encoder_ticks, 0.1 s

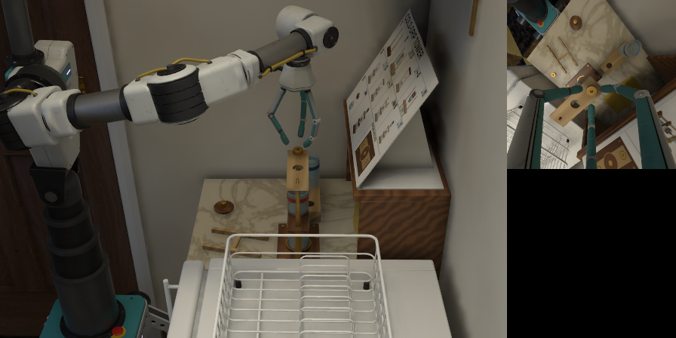R joints 109 16 -99 62 -75 93 -150, 630 -1 300, 0 0 -100, 96 27 0, 42, tips 0 -27 199, 24 14 200, -24 14 199. Torso joints 324. Base. Camera 648 -1399 1134, -8 83 -55, 100 6 -4
3286,2228,918,2758,1199,3104,345,42,0,-27,199,24,14,200,-24,14,199,324,0,0,2048

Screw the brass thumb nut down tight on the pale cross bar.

3277,2230,915,2764,1194,3093,348,42,0,-27,199,24,14,200,-23,13,199,324,0,0,2048
